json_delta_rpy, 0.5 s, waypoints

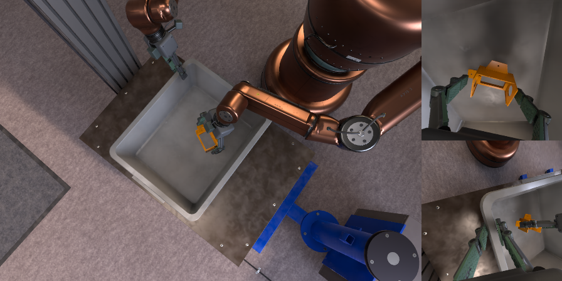R 608 -424 627, 1 38 -93, 1 93 38, 24. L 731 -199 531, 29 -14 -95, 44 90 0, 119. Camera 887 -67 1485, -16 -12 -98, -60 80 0

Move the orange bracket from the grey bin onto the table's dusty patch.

{"right": {"position": {"x": -0.8, "y": -0.6, "z": -0.9}, "grip": 0.00}, "left": {"position": {"x": 2.1, "y": -0.3, "z": -6.3}, "rotation": {"roll": 0.2, "pitch": 0.0, "yaw": 0.0}, "grip": 0.44}}
